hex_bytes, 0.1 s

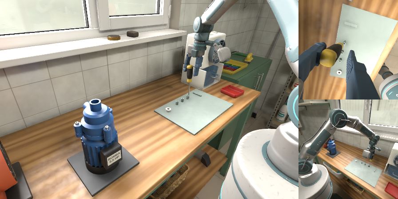R 264 363 926, 0 100 0, 66 0 -75, 54. Base. Camera 539, 2 50 86, 100 -3 0

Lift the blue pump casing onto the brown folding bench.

7FE81077C80080080066F800800800
